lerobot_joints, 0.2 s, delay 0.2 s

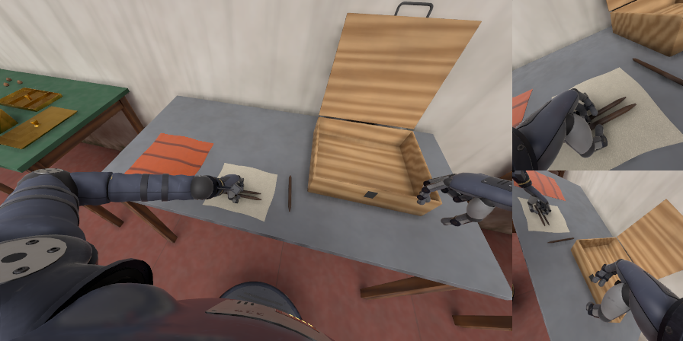R joints -24 80 32 128 89 -65 -2, 409 -330 1055, 0 0 -100, 82 57 0, 39, tips 15 20 124, 24 74 125, 6 74 125, -10 40 66, -22 39 60. L joints 47 58 -86 114 17 -43 89, 465 174 808, 0 -31 -95, -100 1 0, 10, tips 17 -29 107, 18 -64 108, 7 -43 69, -10 -42 60, -21 -40 54. Torso joints 734. Base. Head 15 52. Camera 123 19 1439, 60 16 -79, 26 -97 0
{"right_j1.pos": -23.7, "right_j2.pos": 80.4, "right_j3.pos": 32.2, "right_j4.pos": 127.9, "right_j5.pos": 89.4, "right_j6.pos": -64.8, "right_j7.pos": -1.8, "right_grip.pos": 41, "right_thumb_x.pos": 15.0, "right_thumb_y.pos": 19.7, "right_thumb_z.pos": 124.4, "right_index_x.pos": 23.8, "right_index_y.pos": 73.9, "right_index_z.pos": 125.2, "right_middle_x.pos": 6.3, "right_middle_y.pos": 74.5, "right_middle_z.pos": 125.2, "right_ring_x.pos": -10.1, "right_ring_y.pos": 40.1, "right_ring_z.pos": 66.2, "right_little_x.pos": -21.8, "right_little_y.pos": 39.2, "right_little_z.pos": 59.6, "left_j1.pos": 46.8, "left_j2.pos": 58.3, "left_j3.pos": -86.4, "left_j4.pos": 114.2, "left_j5.pos": 17.2, "left_j6.pos": -42.5, "left_j7.pos": 88.8, "left_grip.pos": 10, "left_thumb_x.pos": 17.4, "left_thumb_y.pos": -29.0, "left_thumb_z.pos": 106.8, "left_index_x.pos": 17.5, "left_index_y.pos": -64.5, "left_index_z.pos": 107.8, "left_middle_x.pos": 6.8, "left_middle_y.pos": -43.3, "left_middle_z.pos": 68.7, "left_ring_x.pos": -10.0, "left_ring_y.pos": -41.6, "left_ring_z.pos": 59.5, "left_little_x.pos": -21.4, "left_little_y.pos": -39.9, "left_little_z.pos": 54.2, "t1.pos": 734.3, "forward.pos": 0.0, "left.pos": 0.0, "turn_left.pos": 0.0, "pan.pos": 14.9, "tilt.pos": 52.0}

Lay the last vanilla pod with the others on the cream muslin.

{"right_j1.pos": -23.7, "right_j2.pos": 80.3, "right_j3.pos": 32.2, "right_j4.pos": 127.9, "right_j5.pos": 89.4, "right_j6.pos": -64.9, "right_j7.pos": -1.9, "right_grip.pos": 41, "right_thumb_x.pos": 15.1, "right_thumb_y.pos": 19.5, "right_thumb_z.pos": 124.4, "right_index_x.pos": 23.7, "right_index_y.pos": 73.6, "right_index_z.pos": 125.3, "right_middle_x.pos": 6.2, "right_middle_y.pos": 74.5, "right_middle_z.pos": 125.2, "right_ring_x.pos": -10.2, "right_ring_y.pos": 39.5, "right_ring_z.pos": 65.8, "right_little_x.pos": -21.5, "right_little_y.pos": 39.2, "right_little_z.pos": 59.7, "left_j1.pos": 50.2, "left_j2.pos": 60.4, "left_j3.pos": -85.4, "left_j4.pos": 118.9, "left_j5.pos": 22.3, "left_j6.pos": -46.0, "left_j7.pos": 86.5, "left_grip.pos": 10, "left_thumb_x.pos": 17.0, "left_thumb_y.pos": -29.5, "left_thumb_z.pos": 106.7, "left_index_x.pos": 17.5, "left_index_y.pos": -63.8, "left_index_z.pos": 107.9, "left_middle_x.pos": 5.8, "left_middle_y.pos": -43.3, "left_middle_z.pos": 73.7, "left_ring_x.pos": -9.9, "left_ring_y.pos": -41.0, "left_ring_z.pos": 63.9, "left_little_x.pos": -21.4, "left_little_y.pos": -39.6, "left_little_z.pos": 58.0, "t1.pos": 734.3, "forward.pos": 0.0, "left.pos": 0.0, "turn_left.pos": 0.0, "pan.pos": 14.8, "tilt.pos": 51.9}
